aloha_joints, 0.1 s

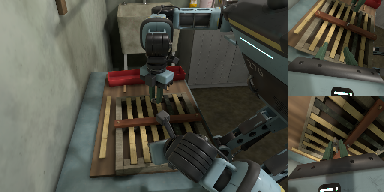R joints 122 23 -90 104 -92 90 -143, 473 -57 106, 0 -1 -100, -70 72 -1, 20. L joints 63 44 -29 113 -92 73 -39, 491 151 90, 12 -75 -65, -99 -16 1, 52. Torso joints 314. Base. Camera 583 540 539, -9 -82 -57, -99 12 -1
[1.107, 0.775, -0.511, 1.973, -1.606, 1.281, -0.678, 0.47, 2.123, 0.399, -1.578, 1.818, -1.600, 1.572, -2.494, 0.18, 0.314, 0.000, 0.000, 0.000]

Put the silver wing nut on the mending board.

[1.082, 0.768, -0.528, 2.076, -1.762, 1.211, -0.445, 0.47, 2.117, 0.464, -1.574, 1.858, -1.603, 1.573, -2.353, 0.00, 0.314, 0.000, 0.000, 0.000]
